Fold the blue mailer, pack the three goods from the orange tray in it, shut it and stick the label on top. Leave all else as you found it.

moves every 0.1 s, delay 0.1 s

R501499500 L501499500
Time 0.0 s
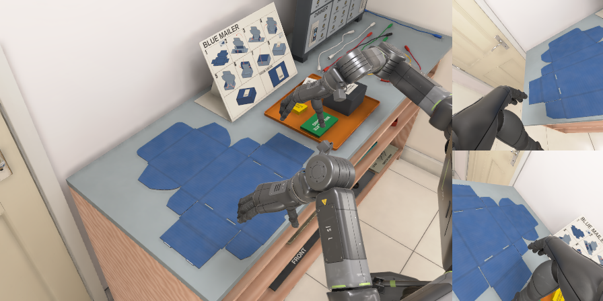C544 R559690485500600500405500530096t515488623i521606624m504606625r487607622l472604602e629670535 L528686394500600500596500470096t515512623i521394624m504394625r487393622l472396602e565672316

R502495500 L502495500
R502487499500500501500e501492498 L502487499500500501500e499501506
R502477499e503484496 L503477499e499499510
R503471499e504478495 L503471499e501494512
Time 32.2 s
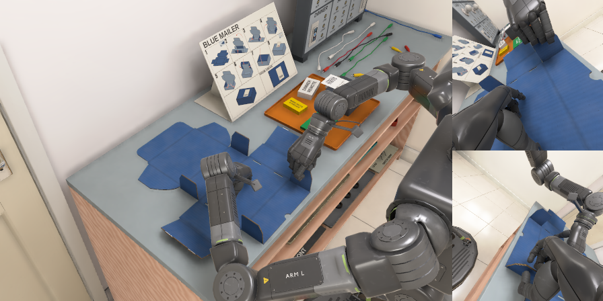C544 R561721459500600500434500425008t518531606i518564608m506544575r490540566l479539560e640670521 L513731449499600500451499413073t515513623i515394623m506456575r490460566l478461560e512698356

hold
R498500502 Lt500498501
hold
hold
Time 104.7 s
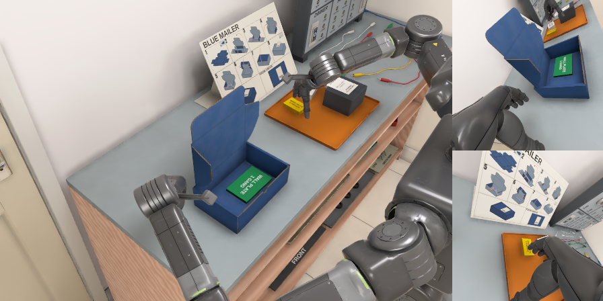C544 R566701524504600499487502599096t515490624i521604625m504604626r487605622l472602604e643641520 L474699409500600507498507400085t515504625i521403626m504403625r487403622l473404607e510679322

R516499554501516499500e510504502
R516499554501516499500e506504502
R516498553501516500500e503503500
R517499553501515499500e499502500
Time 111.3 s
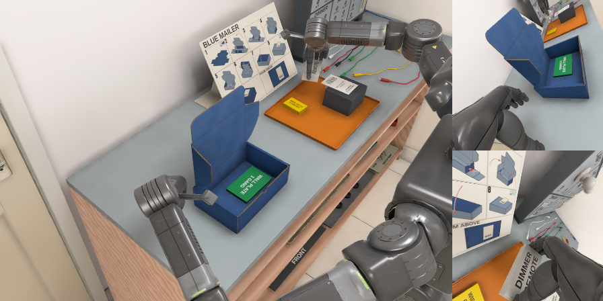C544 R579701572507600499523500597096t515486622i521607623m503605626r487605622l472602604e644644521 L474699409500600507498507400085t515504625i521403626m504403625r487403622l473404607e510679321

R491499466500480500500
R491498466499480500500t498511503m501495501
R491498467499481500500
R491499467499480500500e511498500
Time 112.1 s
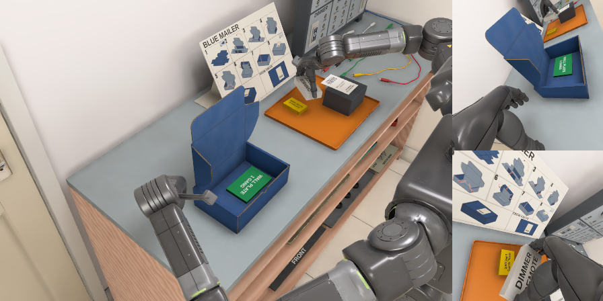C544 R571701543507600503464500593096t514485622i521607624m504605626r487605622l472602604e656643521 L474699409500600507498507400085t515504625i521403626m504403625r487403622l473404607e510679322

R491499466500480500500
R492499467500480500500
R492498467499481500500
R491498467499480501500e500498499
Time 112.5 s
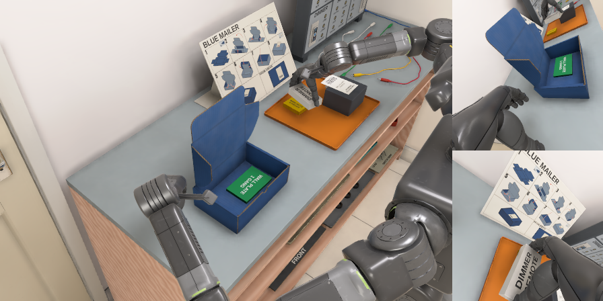C544 R567701529506600505439500579096t515486622i521606623m504605626r487605622l472602604e658644521 L474699409500600507498507400085t515504625i521403626m504403625r487403622l473404607e510679322

R491498466500480501500e499496499
R492498467500480500500
R492499467500481500500
R492499467499481500500
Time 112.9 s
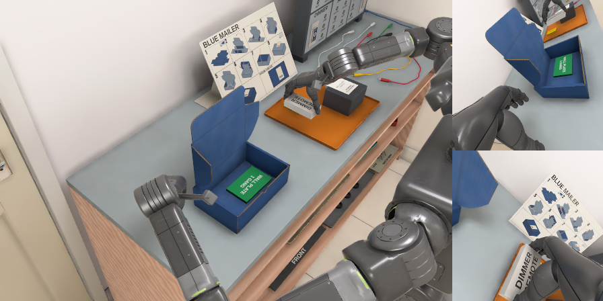C544 R563701515504600506419500559096t515486622i521606623m504605626r487605622l472602604e657643521 L474699409500600507498507400085t515504625i521403626m504403625r487403622l473404607e510679322

R492499466499480500500
R492498467500480500500
R492498467500480500500
R491498467500481500500e490496500
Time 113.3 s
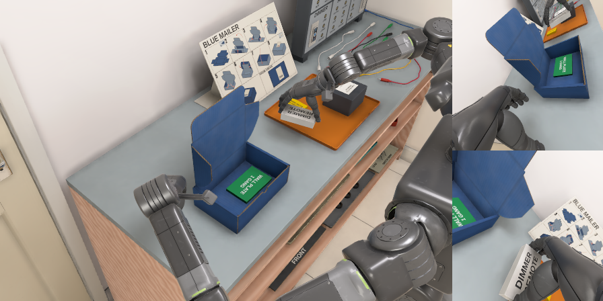C544 R559700502503600507406500534096t515486622i521606623m504605626r487605622l472602604e654643521 L474699409500600507498507400085t515504625i521403626m504403625r487403622l473404607e510679322

R490499468500481501500e487496499
R488499468499481501500e485496499
R486499469499480500500
R481498470500480500500
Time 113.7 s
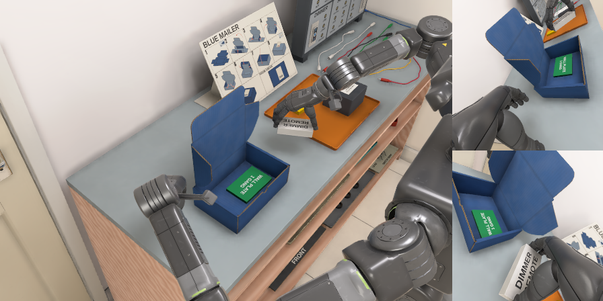C544 R554700488500600507400500506096t515486622i521606623m504605626r487605622l472602604e648641521 L474699409500600507498507400085t515504625i521403626m504403625r487403622l473404607e511679322

R478499470500480500500
R476499470500481500500
R475498471500481500500t500510503i499496501
R475498471500481501500e467498492
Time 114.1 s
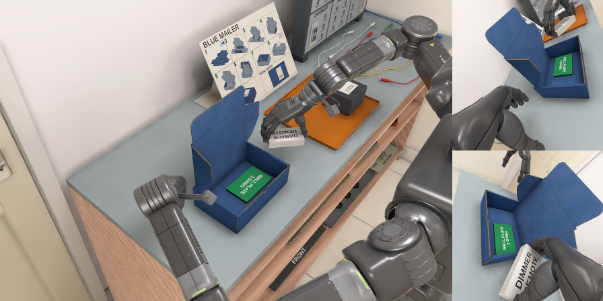C544 R544700476499600507402501478096t515486622i521606623m504605626r487605622l472602604e635641519 L474699409500600507498507400085t515504625i521403626m504403625r487403622l473404607e510679322

R476499471499480501500e468499491
R476499471499480501500
R475498472500480500500
R475499472500481500500
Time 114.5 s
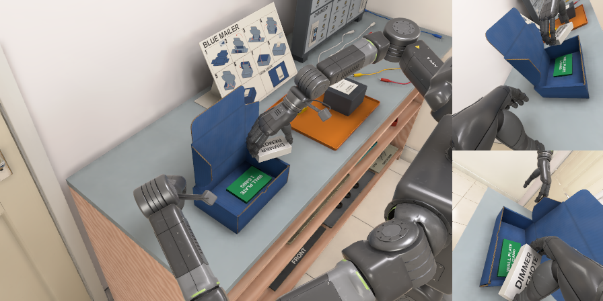C544 R534700465497600506411500454096t515485622i520606623m504605626r487605622l472602604e625641516 L474699409500600507498507400085t515504625i521403626m504403625r487403622l473404607e510679322

R475503474500481500500
R475516483500484501500
R476531494500489501500
R484544500e483528492
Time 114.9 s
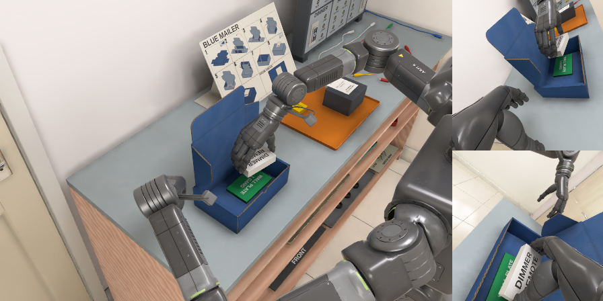C544 R522707456496600505426501433096t515485622i520606623m504605626r487605622l472602604e608651509 L474699409500600507498507400085t515504625i521403626m504403625r487403622l473404607e510679322

R493548502e490526495
R500539502500500501500e496520498
R502526501e498514499
R501513501
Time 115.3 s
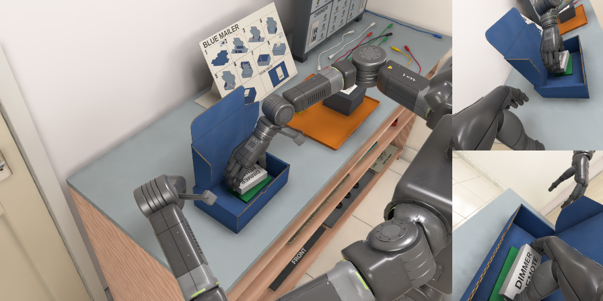C544 R520723457496600505427500432096t515485622i520606623m504605626r487605622l472602604e606659508 L474699409500600507498507400085t515504625i521403626m504403625r487403622l473404607e510679321

R501508500
hold
R502501500
hold
Rt499511503i501496501m500496500r501497501
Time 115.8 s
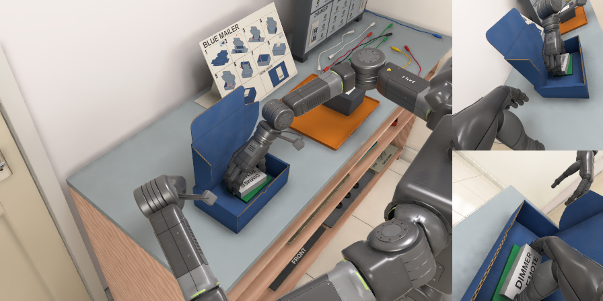C544 R520726457495600505427500432096t515485622i520606623m504605626r487605622l472602604e605660508 L474699409500600507498507400085t515504625i521403626m504403625r487403622l473404607e510679322

hold
Rt499505502i500498501m500498500r500498500
R502499501t501500500i499500500m500500501r499500500
Rt500499500i499501500m500501500r499501500l500501500
R502498500t500499499i500502499m500502499r500502500l500502499
R501497500t500498498i500502498m500502498r500503499
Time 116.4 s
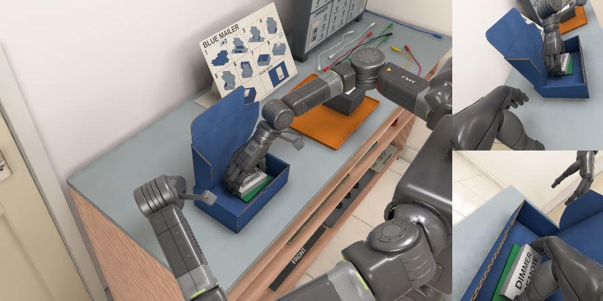C544 R520726457496600505426500432096t515482621i520608623m504606625r487606622l473602604e606660508 L474699409500600507498507400085t515504625i521403626m504403625r487403622l473404607e510679322

R501495500t500498498i500503498m500503498r500503499l500503498
R503484499t500495496i500507496m500508496r500508495l500506496
R507463495t500497497i500505497m500507496r500508495
R512448496t500498499i500503499e509472505
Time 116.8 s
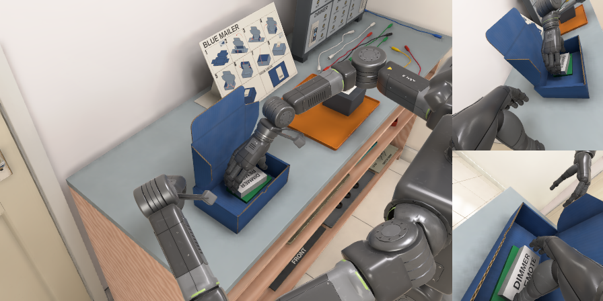C544 R521719456495600505426500432096t515478618i521614619m504613621r487614618l473606601e607657509 L474699409500600507498507400085t515504625i521403626m504403625r487403622l473404607e510679322

R517445500t500500499m500502499l500504497e515469507
R525458512t501500499e523478511
R533475527499499499500r501500500l499504497e535491517
R538491539t501500500e543502520
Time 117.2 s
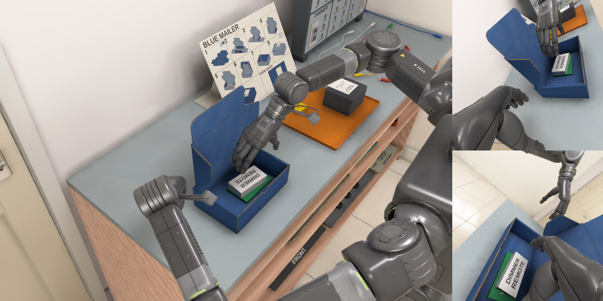C544 R530702461495600505427500432096t516479617i521614619m504615620r487616616l473607600e617648514 L474699409500600507498507400085t515504625i521403626m504403625r487403622l473404607e510679322

R540498543t499500501e547507519
R540499542499500499500l499504497e546506515
R540499542t499500500
R537499544
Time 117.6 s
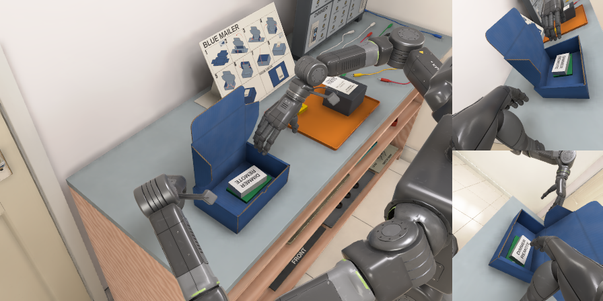C544 R546701479496600504427499432096t515479618i520614619m504615620r488616616l473610599e637650521 L474699409500600507498507400085t515504625i521403626m504403625r487403622l473404607e510679322

R534500546499499499500l499503497
R528499551e533507503
R520500554499500498500e522503501
R513499555l499503497
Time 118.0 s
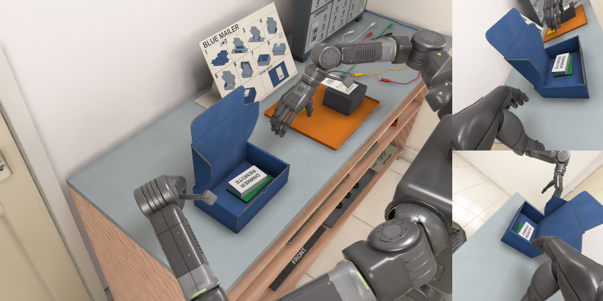C544 R557701496496600502428499431096t515479618i520614619m504615620r488616616l473610598e649653522 L474699409500600507498507400085t515504625i521403626m504403625r487403622l473404607e510679321

R511499555
R511499556500499499500
R511499556
R511499556499500499500e490500500
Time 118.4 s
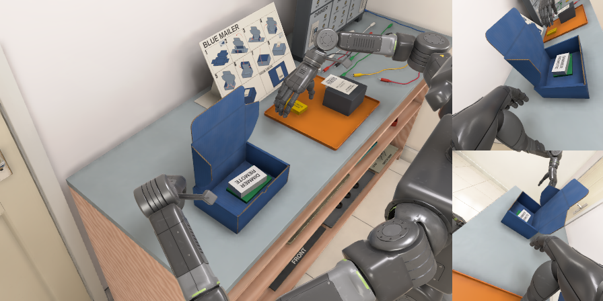C544 R561701522498600501428499431096t515479618i520614619m504615620r488616616l473610598e652656523 L474699409500600507498507400085t515504625i521403626m504403625r487403622l473404607e510679322

R511499556499500499500e484498500
R510499556
R510502556500500499500
R509513546
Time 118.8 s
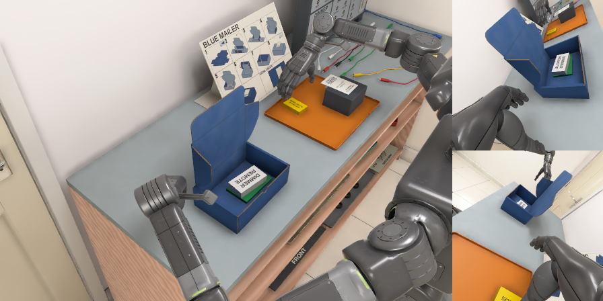C544 R566702546499600499428499431096t515479618i520614619m504615620r488616616l473610598e644656522 L474699409500600507498507400085t515504625i521403626m504403625r487403622l473404607e510679321

R506531530501500499500
R504535515
R502520506
hold
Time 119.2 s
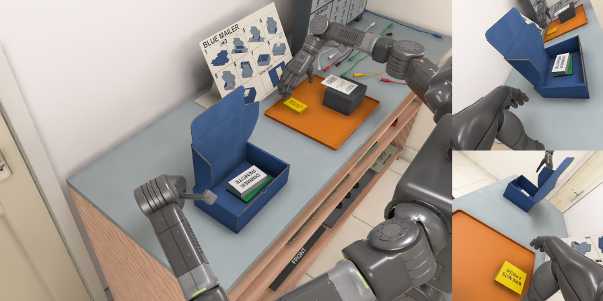C544 R567713555500600499428500430096t515479618i520614619m504615620r488616616l473610598e636661521 L474699409500600507498507400085t515504625i521403626m504403625r487403622l473404607e510679321

hold
R501498499500500500500
R501499499
R501501499t500502501i501496502m500497502r500497502l499493505
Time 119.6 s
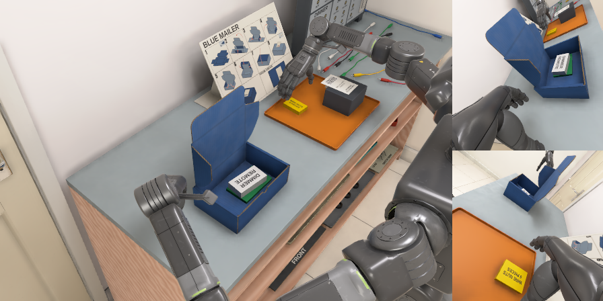C544 R567713554500600500428500430096t515479618i520614619m504615620r488616616l473610598e636661521 L474699409500600507498507400085t515504625i521403626m504403625r487403622l473404607e510679321

R501507498t500508505i501491505m500491505r500492505l500489507
R502514498500499500500t500511506i500488506m500487505r500488505l500487507
R502519498t500512505i500487504m500487503r500488503l500491505
R501519499t500513503i500488502m500489501r500489501l500492503
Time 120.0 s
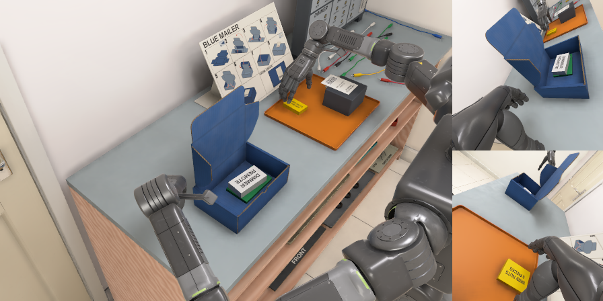C544 R567718554500600499429500430096t515489623i521602625m504603625r488604621l472596606e636664521 L474699409500600507498507400085t515504625i521403626m504403625r487403622l473404607e510679321

R500517499t500510501i500490500m500488500r500488500l500493503e496505499
R500516499t500510500i500490500m500489500r500488500
R501514499t500509500i500497500m500495500r500495500
R501513499t500503500i500497500m500495500r500495500
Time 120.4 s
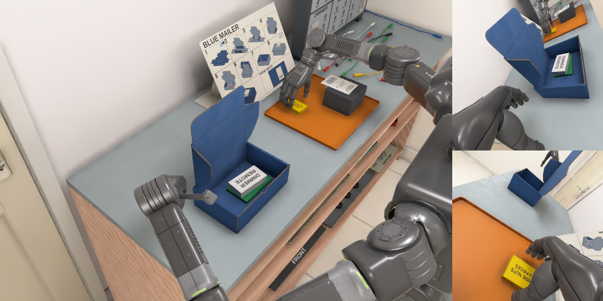C544 R567724554500600500429500430074t515501625i521590626m504590626r488591621l472590609e635665520 L474699409500600507498507400085t515504625i521403626m504403625r487403622l473404607e510679321

R501510500t500503500i500497500m500497500
R501508499t500503500
R501504499t500508500i500498500m500498500
Rt500500499m500500499
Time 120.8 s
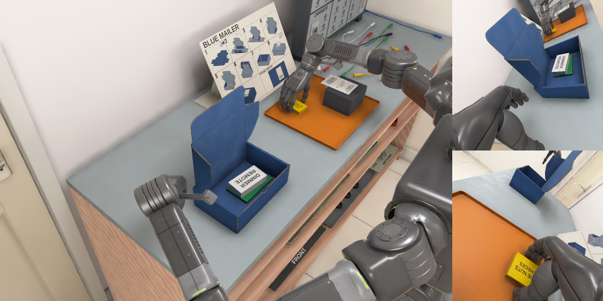C544 R567729554500600500429500430066t515506625i521587626m504587626r488588621l472589609e634668520 L474699409500600507498507400085t515504625i521403626m504403625r487403622l473404607e510679321

Rt500504500i500498500m500498500
Rt500498500i500500499m500501500
Ri500501500
Rt500504500i500497500m500495500r500495500l500497500
Rt500504500i500495500m500495500
Ri500496500m500495500r500495500l500497500
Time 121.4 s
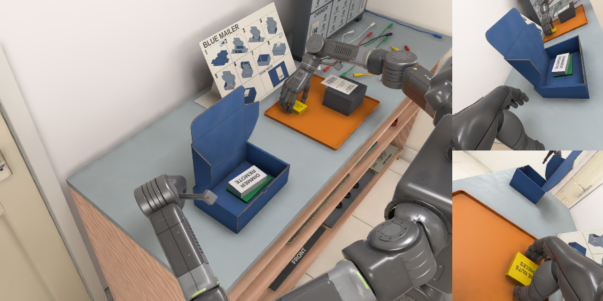C544 R567729554500600500429500430062t515509625i521586626m504586625r488586621l473588610e634668520 L474699409500600507498507400085t515504625i521403626m504403625r487403622l473404607e510679321

Rt500504500i500495500m500495500r500495500l500496500
Ri500495500m500495500r499495500l500496500
Rt499503500i500495500m500495500r499495500l500496500
Rt499499500i500495500m500495500r500495500l500496500
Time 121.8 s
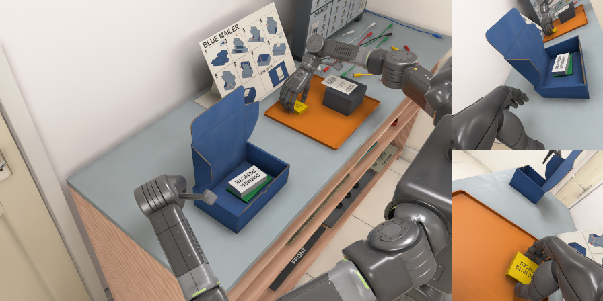C544 R567729554500600500429500430050t516514625i521578625m504578625r487579621l473582609e634668520 L474699409500600507498507400085t515504625i521403626m504403625r487403622l473404607e510679321

Rt500500499i500499500m500499500r500494500l500495500
Rt500506499i500499499l500494500
Rt501512499i500497500r500499500
Rt500513499i500495499m500498499r500498500
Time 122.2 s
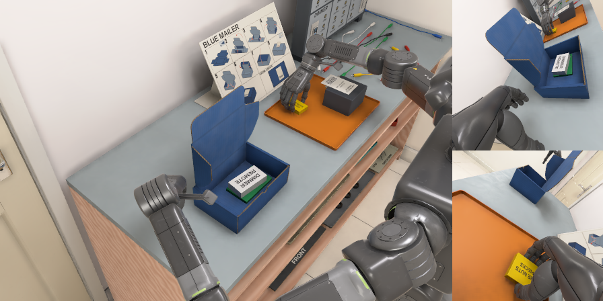C544 R567729554500600500429500430049t516513624i521576625m504577626r487575622l473576609e634668520 L474699409500600507498507400085t515504625i521403626m504403625r487403622l473404607e510679321

Rt500511499i500494499m500497499
R500496500t499511499i500492499m500495499l500498500
R501490500r501497499
R501479499t499512498
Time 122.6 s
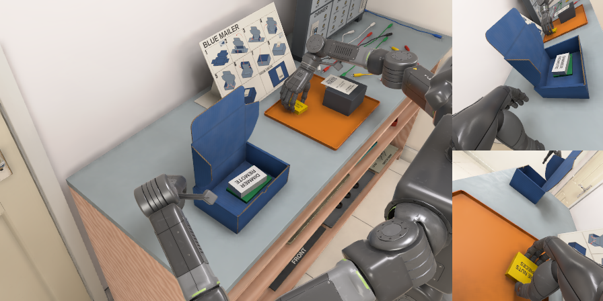C544 R567728554500600500429500430046t516514624i521576625m504576625r487575622l473574609e634668520 L474699409500600507498507400085t515504625i521403626m504403625r487403622l473404607e510679321

R501465499m500497499
R500465499
R501479499
hold
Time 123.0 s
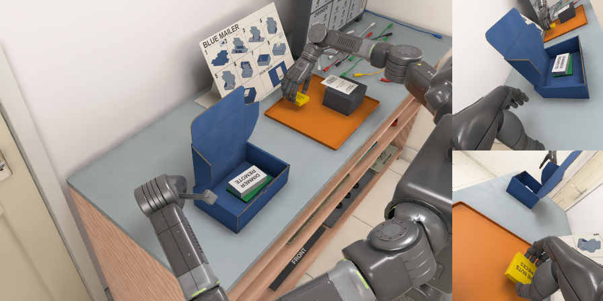C544 R567717554500600500429500430046t515515624i521576625m504576625r488573621l473573609e637663521 L474699409500600507498507400085t515504625i521403626m504403625r487403622l473404607e510679321

hold
Rt502512499
R500495499
R500477498
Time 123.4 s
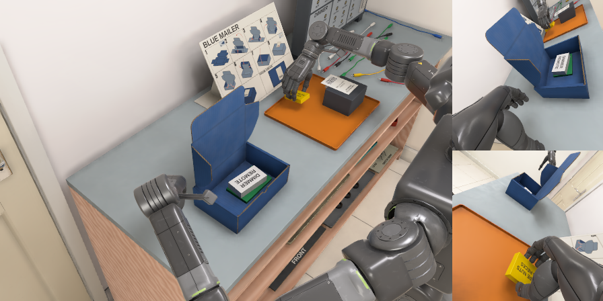C544 R567716554500600500429500430046t515515624i521576625m504576625r488572621l473573609e637663521 L474699409500600507498507400085t515504625i521403626m504403625r487403622l473404607e510679321

R500459495500502500500e508479501
R498460483500507500500
R495473469500513500500
R494487459500517500500
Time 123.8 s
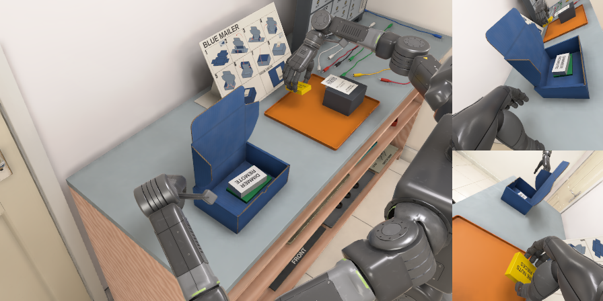C544 R566703550500600500424500435046t515515624i521576625m504576625r488572621l473573609e645656522 L474699409500600507498507400085t515504625i521403626m504403625r487403622l473404607e511679321

R493494455500519500500
R492498452500519501500e532495499
R492499452500519501500e525491498
R492499452499520500500
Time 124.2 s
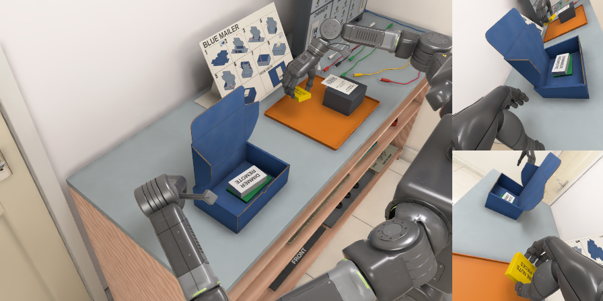C544 R563701531500600501410500457046t515515624i521576625m504576625r488572621l473573609e659653522 L474699409500600507498507400085t515504625i521403626m504403625r487403622l473404607e510679322

R492498453499520500500
R492499453499519500500
R492499453499519501500
R492499453499520501500
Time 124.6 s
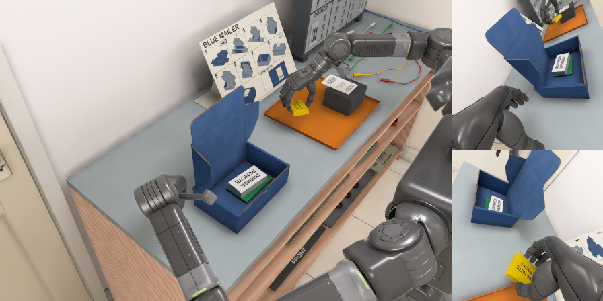C544 R560701512500600500401500483046t515515624i521576625m504576625r488572621l473573609e660650522 L474699409500600507498507400085t515504625i521403626m504403625r487403622l473404607e511679322

R492499453500520500500
R489498453500519500500e472488500
R484499452499519500500e461487499
R477499453499517500500e449489496
